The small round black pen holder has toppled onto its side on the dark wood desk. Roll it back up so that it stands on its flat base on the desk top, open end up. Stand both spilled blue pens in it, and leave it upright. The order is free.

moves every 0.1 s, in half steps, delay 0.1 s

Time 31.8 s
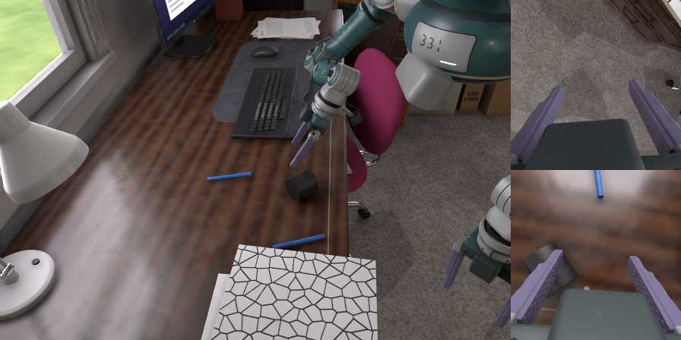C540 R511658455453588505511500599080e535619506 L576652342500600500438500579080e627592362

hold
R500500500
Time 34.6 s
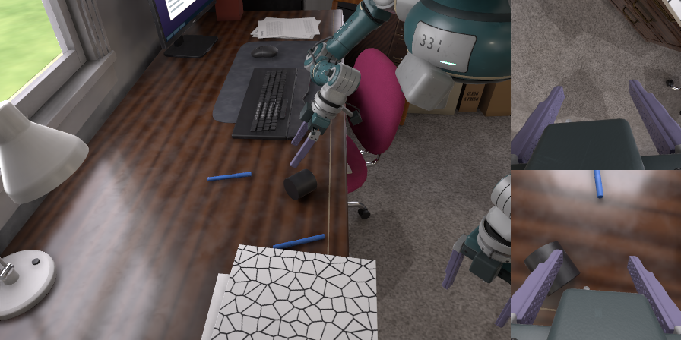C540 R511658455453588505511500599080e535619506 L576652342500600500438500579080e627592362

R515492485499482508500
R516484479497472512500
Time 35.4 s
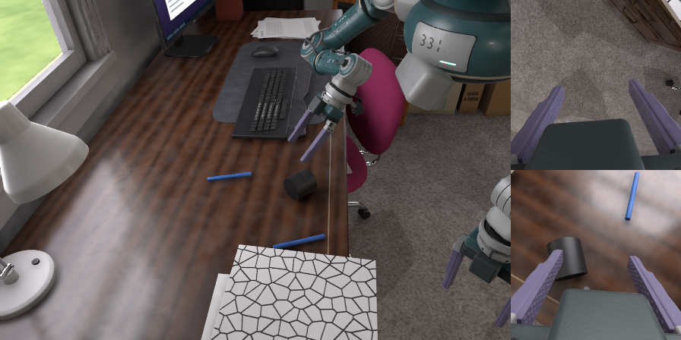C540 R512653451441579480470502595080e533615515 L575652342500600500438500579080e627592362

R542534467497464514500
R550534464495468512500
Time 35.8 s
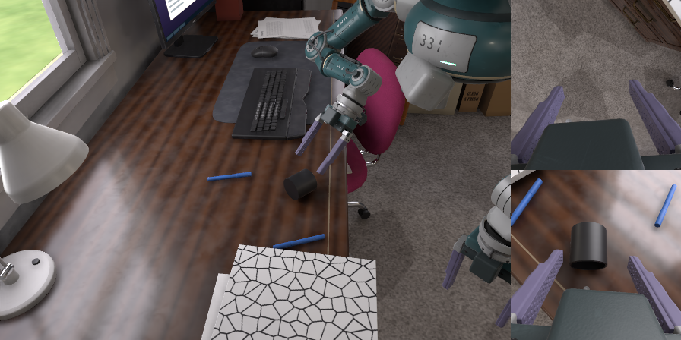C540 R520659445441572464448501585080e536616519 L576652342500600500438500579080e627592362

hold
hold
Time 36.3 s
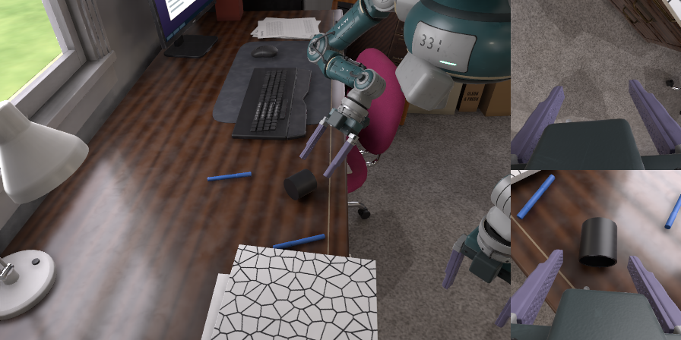C540 R522660444441571461445500583080e538618519 L576652342500600500438500579080e627592362

R486514495e490494499
R473526488
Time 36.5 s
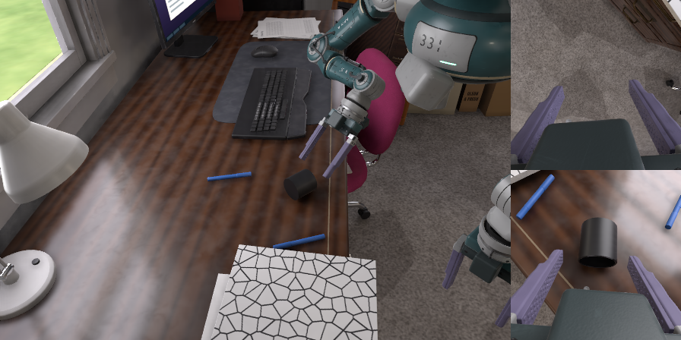C540 R521661444441571461445500583080e538617519 L576652342500600500438500579080e627592362

R464538481500498500500
R460544477
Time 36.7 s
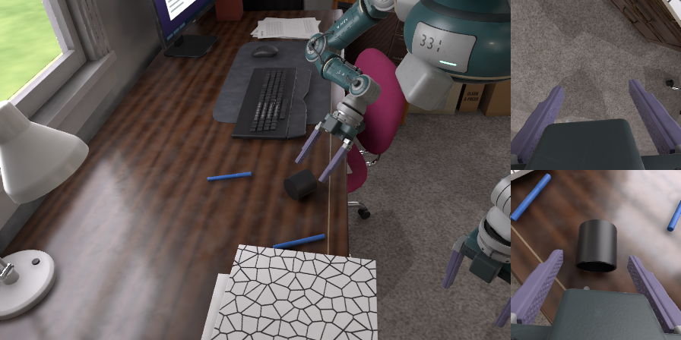C540 R518664442441571461445500583080e537617518 L576652342500600500438500579080e627592362

R464542479
R473532484
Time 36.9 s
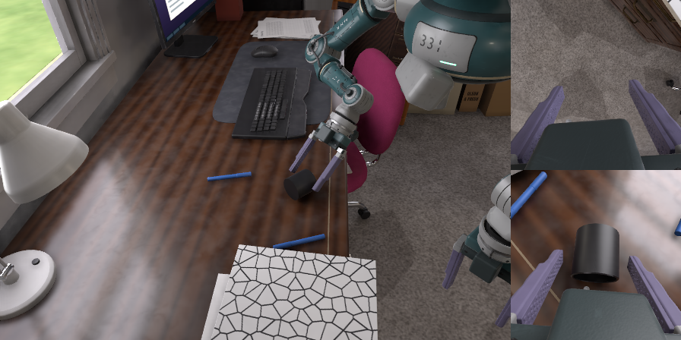C540 R515667440441571461444500583080e536617517 L576652342500600500438500579080e627592362

R485518489
R494508496
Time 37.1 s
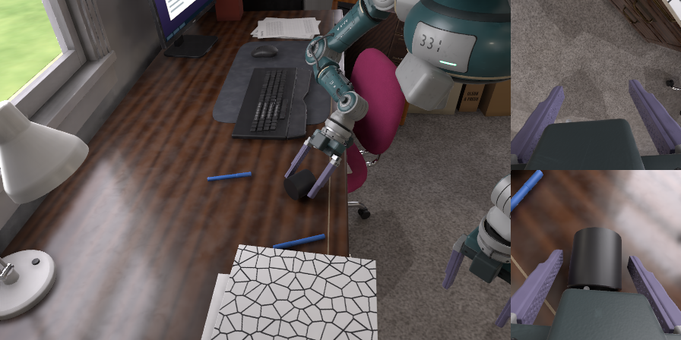C540 R512671438441571461444500583080e536618515 L576652342500600500438500579080e627592362

hold
R500500500
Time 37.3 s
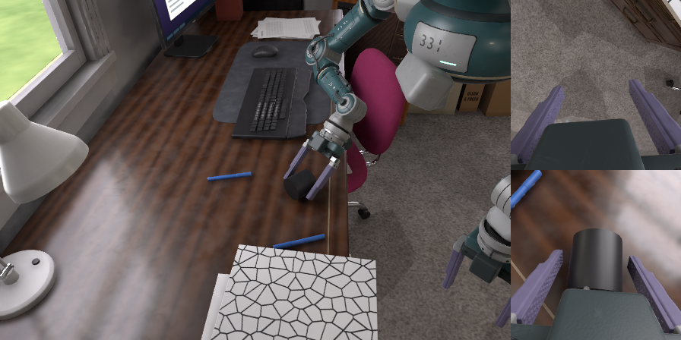C540 R511672438441571461444500583080e536618515 L576652342500600500438500579080e627592362

R500500500500500500460
R500500500500500500460
R500500500500500500460
hold
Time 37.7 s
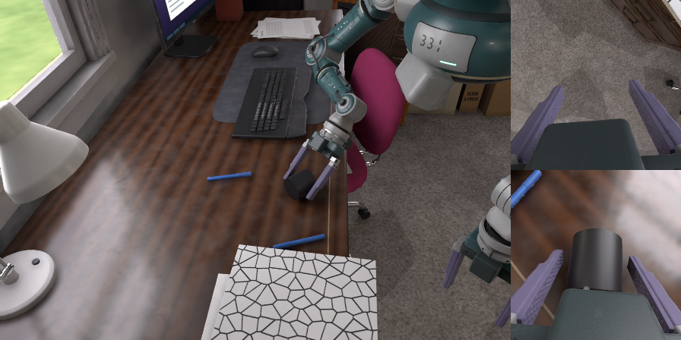C540 R511672438441571461444500583080e536618515 L576652342500600500438500579080e627592362

R500500500500500500460
R500500500500500500460
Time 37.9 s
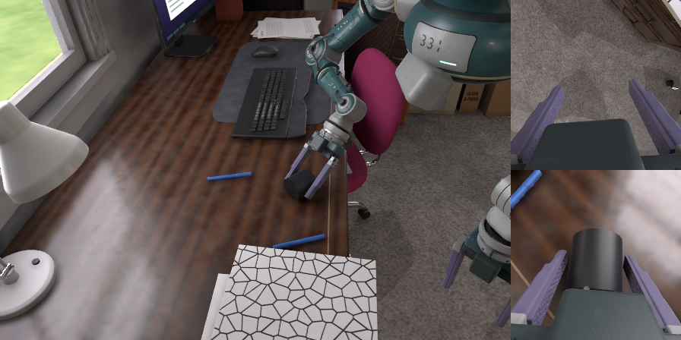C540 R511672438441571461444500583064e536618515 L576652342500600500438500579080e627592362

R500500500500500500460
R500500500500500500490
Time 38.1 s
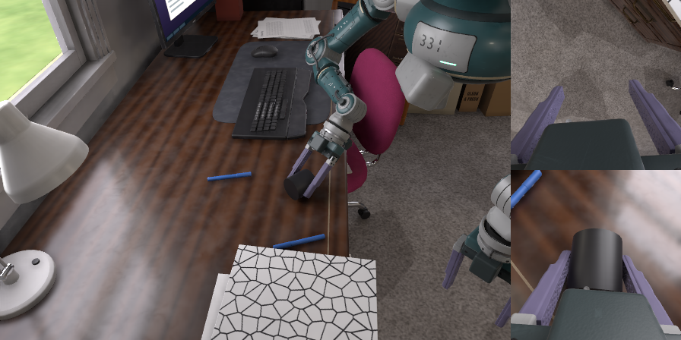C540 R511672438441571461444500583059e536618515 L576652342500600500438500579080e627592362

R500500500500500500490
R500500500500500500490
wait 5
R500494500504496500500
R500486500510492499500
R500474500518486499500
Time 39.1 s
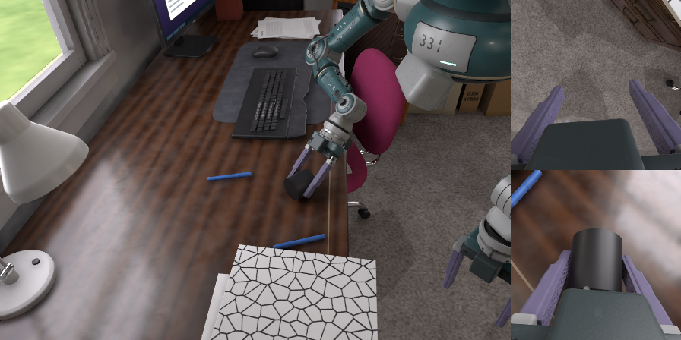C540 R511672438442571461444500583059e536618515 L576652342500600500438500579080e627592362

R500470502528480498500
R500476502532476496500
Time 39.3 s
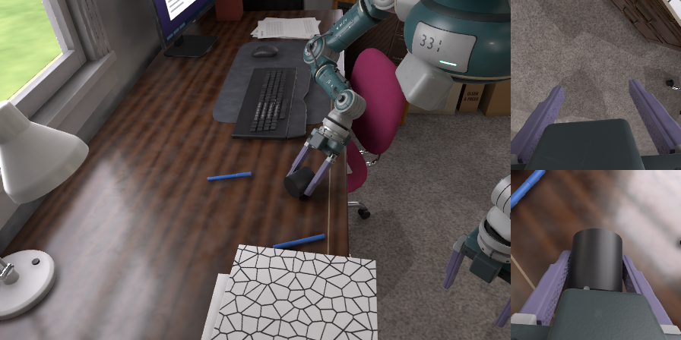C540 R511669438444574462440495579059e534617514 L576652342500600500438500579080e627592362

R502488500532474496500
R502496500532476498500
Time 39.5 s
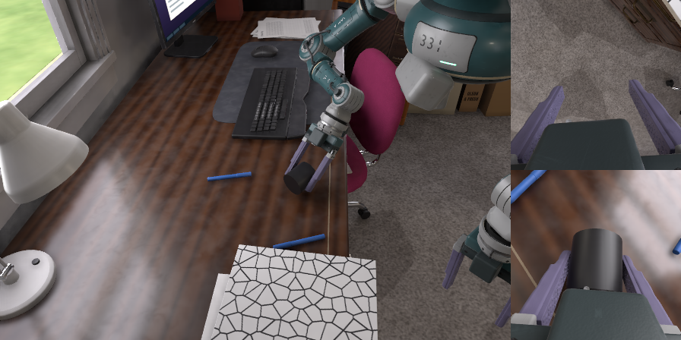C540 R511667438448579467433487573059e531614512 L576652342500600500438500579080e627592362

R502500502530476498500
R500500502532476496500
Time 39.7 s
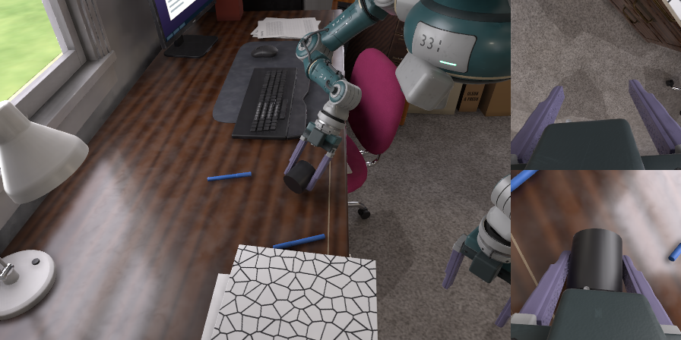C540 R512666438452583471427480565059e529613510 L576652342500600500438500579080e627592362

R500500504532476496500
R502500502532476498500
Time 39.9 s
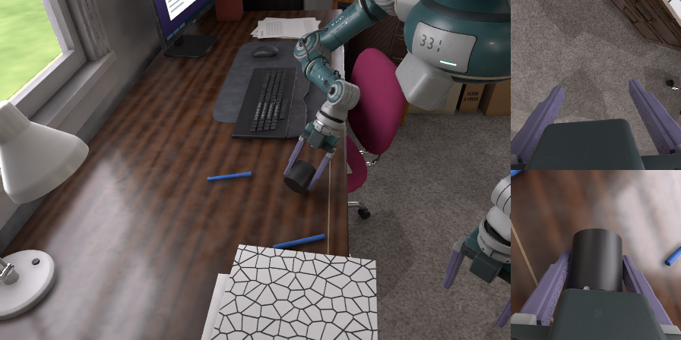C540 R512666438455586477421474555059e527612507 L576652342500600500438500579080e627592362

R502502502530476498500
R500502502530476496500
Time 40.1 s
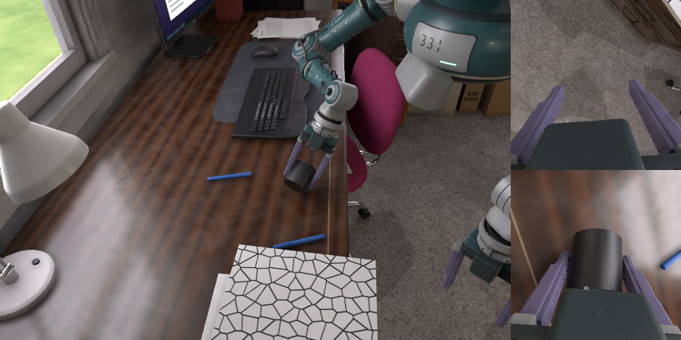C540 R512667439458589483416469545059e526611503 L576652342500600500438500579080e627592362

R500500504532476496500
R500498502532476498500
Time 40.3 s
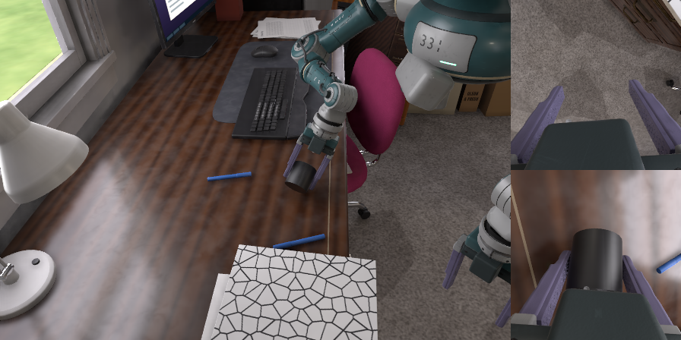C540 R512667439461591489412466534059e525610500 L576652342500600500438500579080e627592362

R500498502532476498500
R500498502530476498500
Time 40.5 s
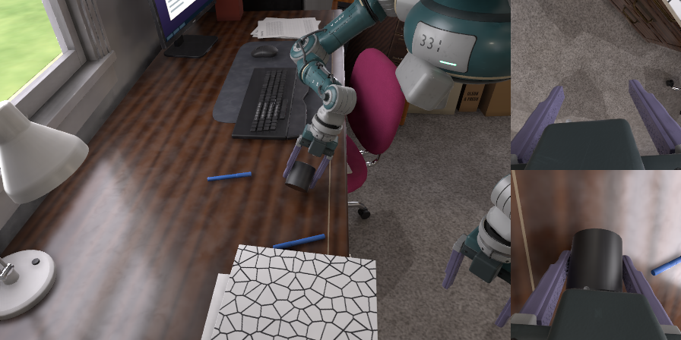C540 R512667439462592495410464525059e525609496 L576652342500600500438500579080e627592362

R500500504532476498500
R500500504532476498500e497486460
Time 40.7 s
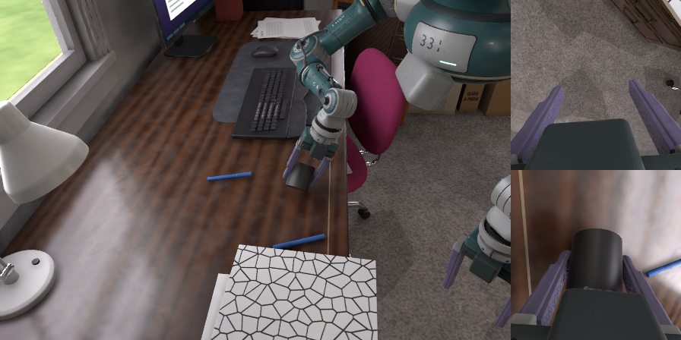C540 R512667440463593504408463510059e524608492 L576652342500600500438500579080e627592362

R500498502532476496500
R498498502530476496500
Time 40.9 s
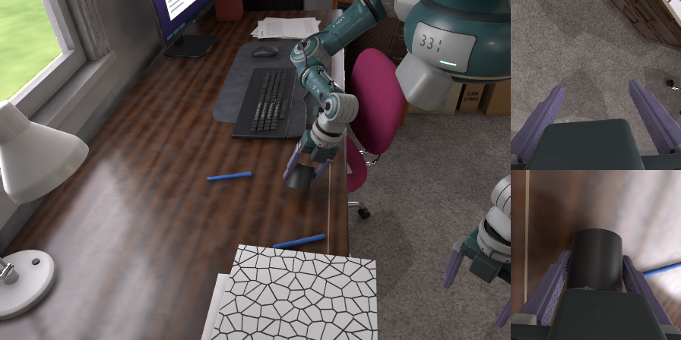C540 R512667440463592510407463500059e524607488 L576652342500600500438500579080e627592362

R500498502530476496500
R500498502530476498500
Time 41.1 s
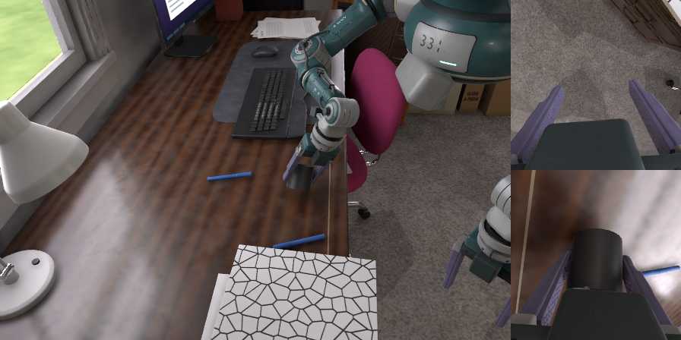C540 R512667440463591519407466485059e524606483 L576652342500600500438500579080e627592362

R500498502532474498500
R498498502532476498500
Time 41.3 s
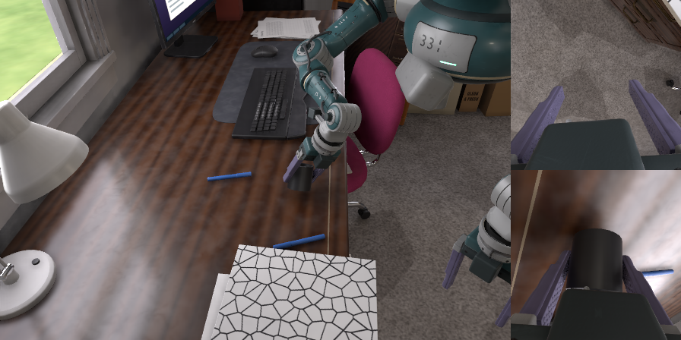C540 R512667441462589525409469473059e525605479 L576652342500600500438500579080e627592362

R500498502532476496500
R500498502532476496500
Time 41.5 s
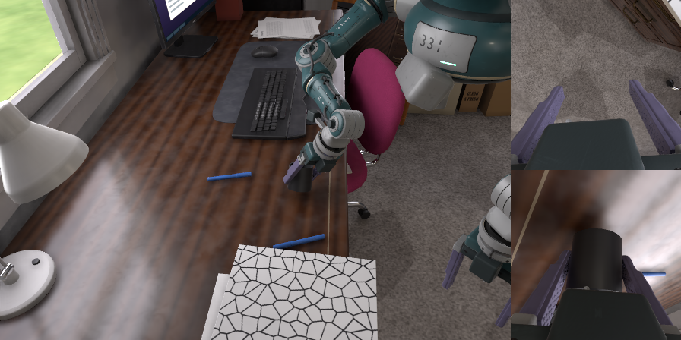C540 R512667441461587530411472465059e526604475 L576652342500600500438500579080e627592362

R498500502530476498500
R498508502530474498500
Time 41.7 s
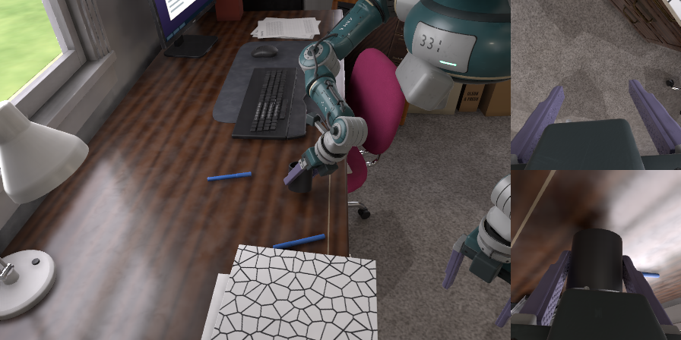C540 R512667441459583538415480452059e528604471 L576652342500600500438500579080e627592362

R498516502530476498500
R500522500530478496500
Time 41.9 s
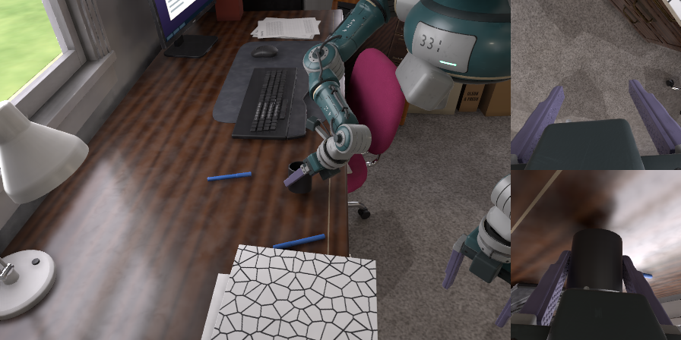C540 R512667441456579543419487442059e530604468 L576652342500600500438500579080e627592362

R500522500526480496500
R500518500514486499500
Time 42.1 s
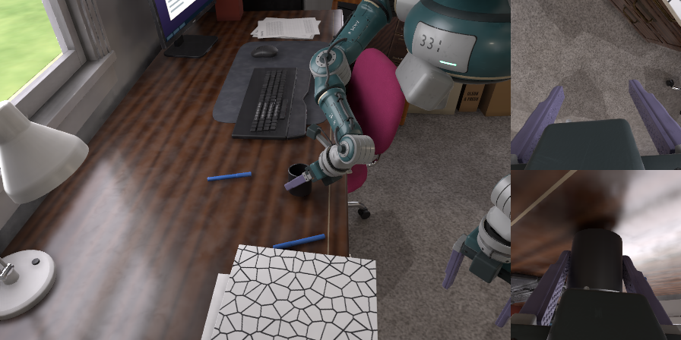C540 R512670442453574549424495435059e534605464 L576652342500600500438500579080e627592362

R500512500
hold
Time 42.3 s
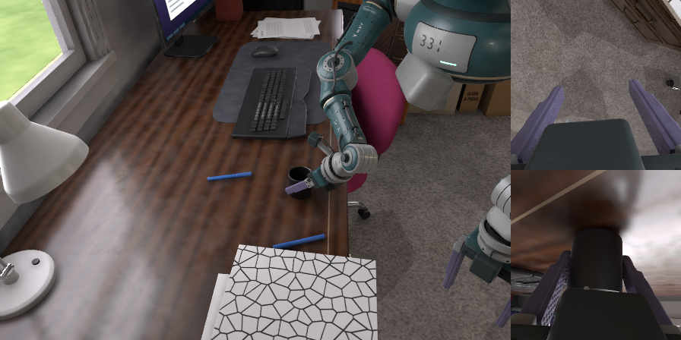C540 R512672442451571550428499431059e537606462 L576652342500600500438500579080e627592362

R500502500500500500500
hold
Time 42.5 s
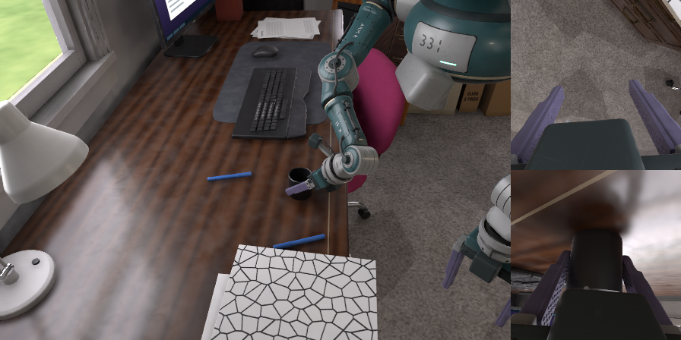C540 R512672442451571551428500430059e537606461 L576652342500600500438500579080e627592362

hold
R500502500500500500521
hold
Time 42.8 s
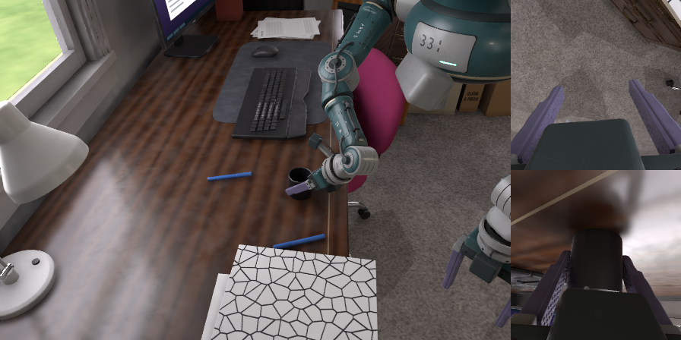C540 R512672442451571551428500430059e537606461 L576652342500600500438500579080e627592362

hold
hold
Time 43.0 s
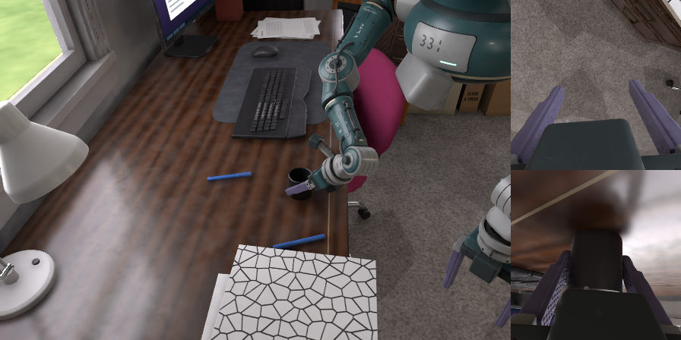C540 R512672442451571551428500430061e538606461 L576652342500600500438500579080e627592362

hold
L500500500
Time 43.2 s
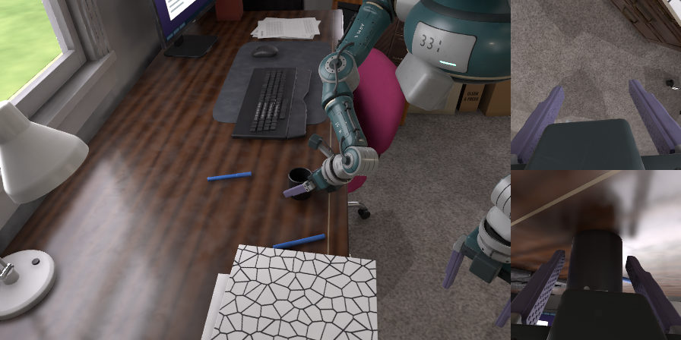C540 R512672442451571551428500430079e538606461 L576652342500600500438500579080e627592362

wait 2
R502492498
R506478494
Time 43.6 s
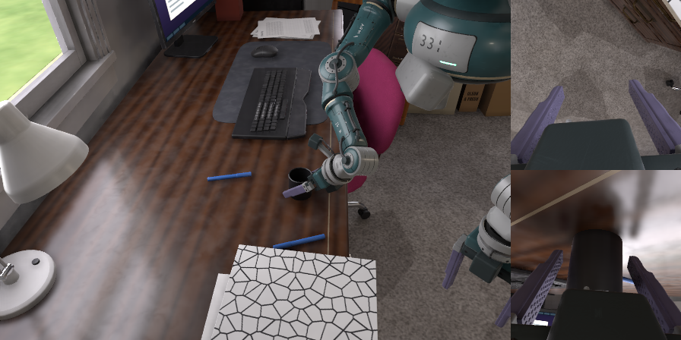C540 R512672442451571551428500430080e538606461 L576652342500600500438500579080e627592362

R511454485500496500500
R518430475500488500500e477458492
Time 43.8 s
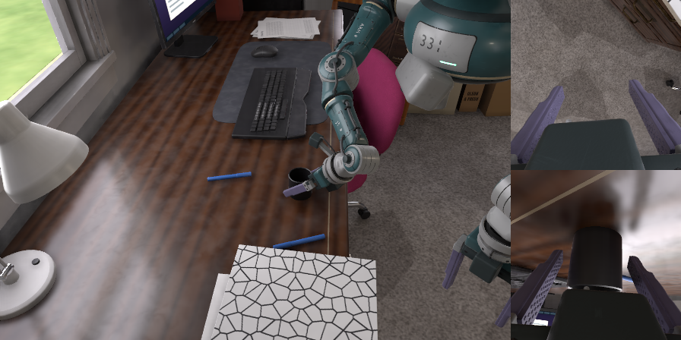C540 R512670441451571551428500430080e537606461 L576652342500600500438500579080e627592362

R519428462500476500500e479442482
R515448455502466502500e494448472
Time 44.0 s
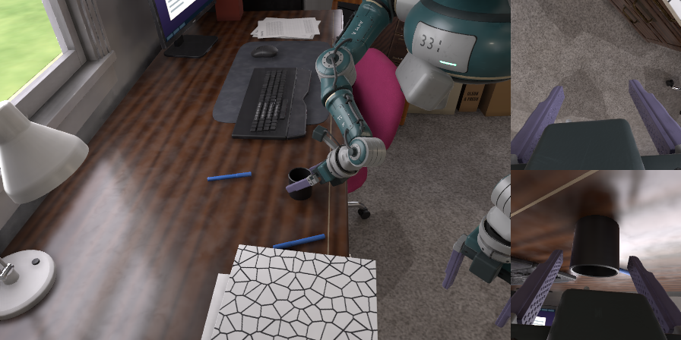C540 R514664438449571548431500428080e535602461 L576653342500600500438500579080e627592362

R514474449502462502460e508456469
R512490445500462502460e516464467
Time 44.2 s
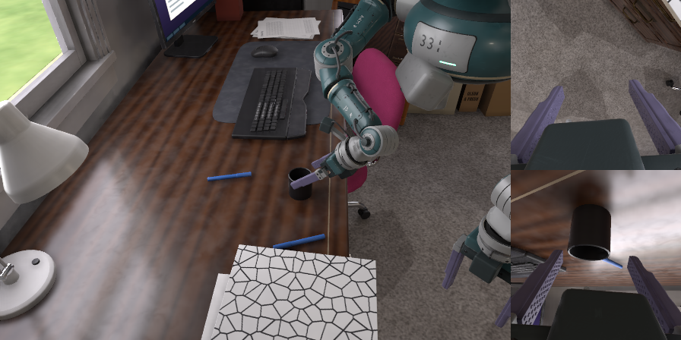C540 R516658434443570542440499420080e534596458 L575652342500600500438500579080e627592362

R510500443500462502460
R508502443500460502500
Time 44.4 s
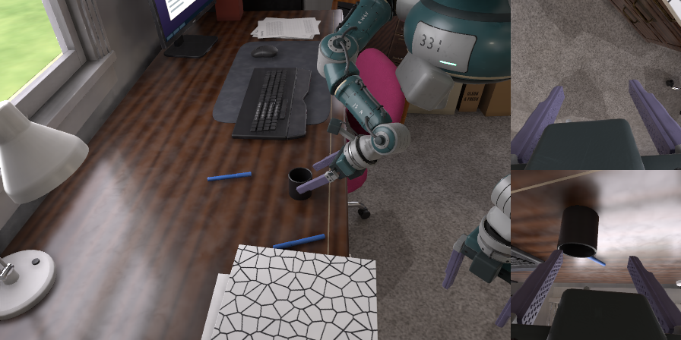C540 R517656428437570534452499412080e535592455 L576652342500600500438500579080e627592362

R510502443500460502462
R510502441500460502500
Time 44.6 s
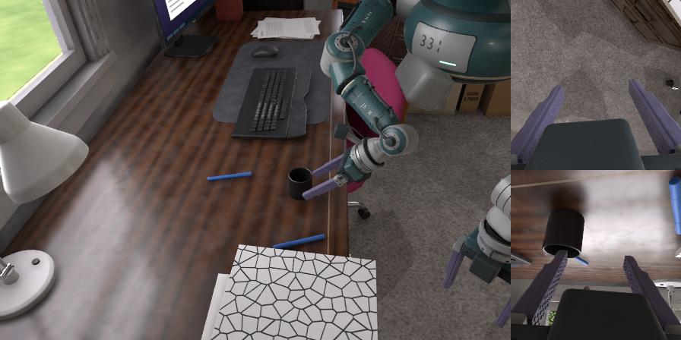C540 R518657422432569525465499407064e537591453 L576652342500600500438500579080e627592362

R510506441500460502500
R508512441500460502500
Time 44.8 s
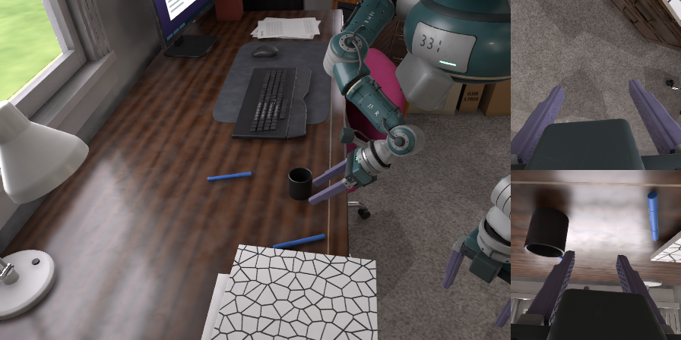C540 R519657416429569515478499402046e539591451 L576652342500600500438500579080e627592362

R506516441500460502500
R504520444500460502500
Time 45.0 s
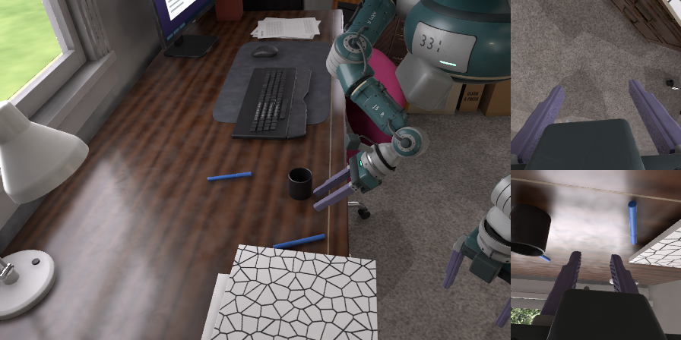C540 R520658410427568505492500400035e540591450 L576652342500600500438500579080e627592362

R503520454500464502500
R502516468500468500500
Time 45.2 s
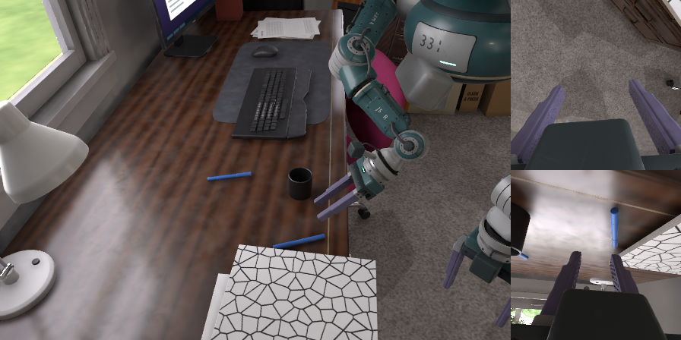C540 R520660404426567495506500400035e541592450 L576652342500600500438500579080e627592362

R501508482500478500500
hold
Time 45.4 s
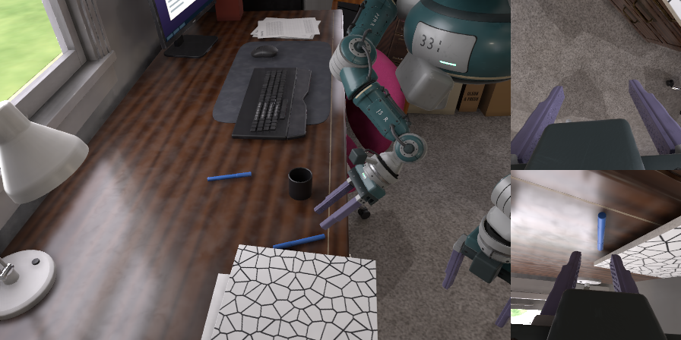C540 R521662401427567487518500402035e541592450 L576652342500600500438500579080e627592362

hold
hold
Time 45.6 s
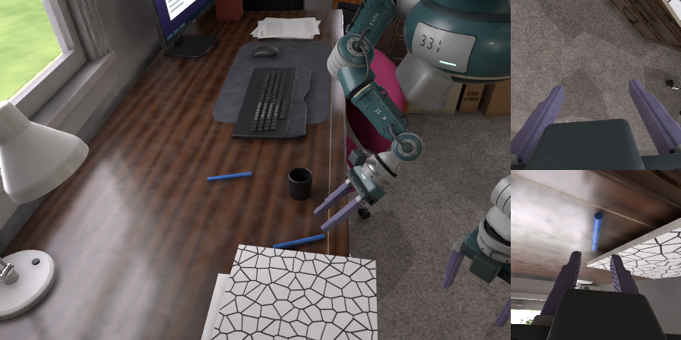C540 R520662400427567484522500402035e541592450 L576652342500600500438500579080e627592362

R494518498498500500500e501520508
R486536497498500500492e507538512
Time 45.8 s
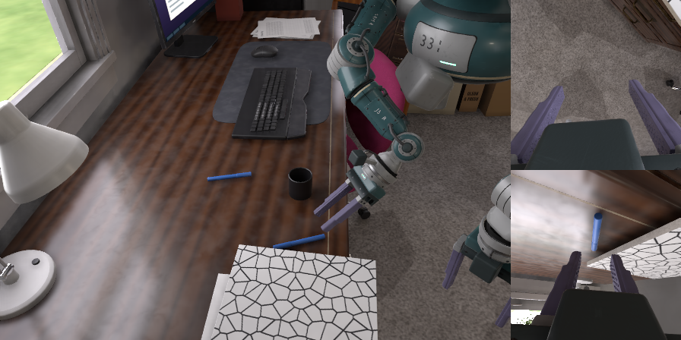C540 R520662400428567484522500402035e541592450 L576652342500600500438500579080e627592362

R480552497
R476556496
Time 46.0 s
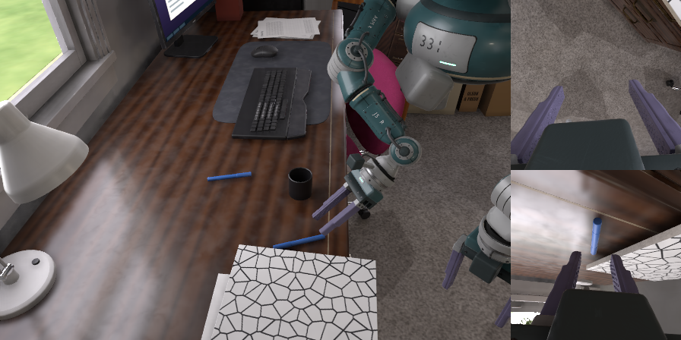C540 R519665400428567483522500402035e541596452 L576652342500600500438500579080e627592362

R482544495e521536507
R490526497e513526509
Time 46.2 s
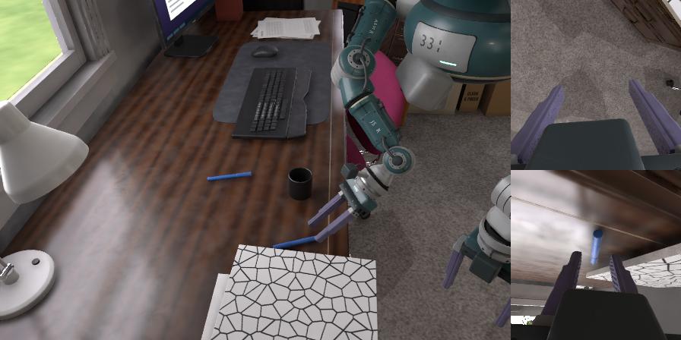C540 R516671399427567484522500402030e544600452 L576652342500600500438500579080e627592362

R494512500
hold
